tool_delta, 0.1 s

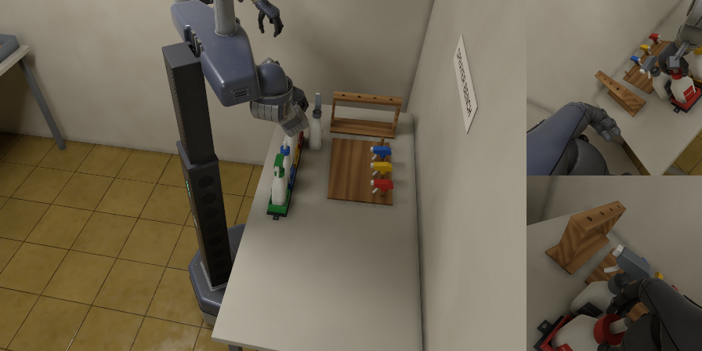R 108 1129 1527, 0 100 0, 100 0 -8, 36, tips 15 21 124, 23 71 125, 6 72 125, -10 43 56, -22 42 51. L 4 916 1815, 0 100 1, -89 0 45, 49, tips 15 -15 124, 23 -78 126, 6 -79 125, -10 -40 66, -22 -40 59. Base. Camera 1331, -2 71 71, 100 3 0

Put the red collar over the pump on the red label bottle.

R500502500500500476508t500495500i500505500m500505500r500499501l500500500 L500500500500500500501t501500500i500500500m500501500r500500500l500500500 B500500500
